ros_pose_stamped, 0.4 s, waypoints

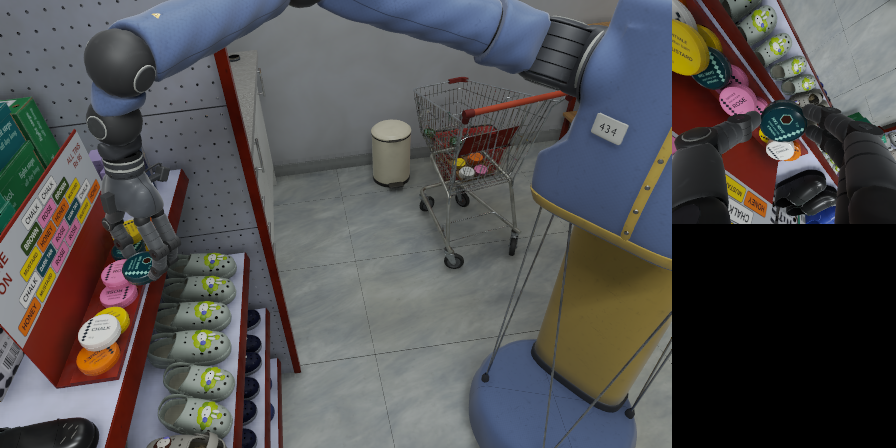R 981 -443 1211, 18 0 -98, -39 92 -8, 56, tips 0 -42 176, 15 33 178, -15 41 178. Base. Camera 1027 274 1764, -42 -64 -64, -79 61 -8
pose: {position: {x: 0.9805, y: -0.4426, z: 1.2109}, orientation: {x: -0.200, y: 0.975, z: -0.021, w: 0.090}}
gripper: {position: 0.0563}
thumb: {thumb_x: 0.0000, thumb_y: -0.0415, thumb_z: 0.1762}
index: {index_x: 0.0152, index_y: 0.0333, index_z: 0.1778}
middle: {middle_x: -0.0152, middle_y: 0.0412, middle_z: 0.1779}
base: {forward: 0.0000, left: 0.0000, turn_left: 0.000}

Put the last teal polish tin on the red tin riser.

pose: {position: {x: 1.0484, y: -0.4592, z: 1.1949}, orientation: {x: -0.204, y: 0.974, z: -0.027, w: 0.097}}
gripper: {position: 0.0424}
thumb: {thumb_x: 0.0000, thumb_y: -0.0305, thumb_z: 0.1748}
index: {index_x: 0.0152, index_y: 0.0249, index_z: 0.1759}
middle: {middle_x: -0.0152, middle_y: 0.0305, middle_z: 0.1760}
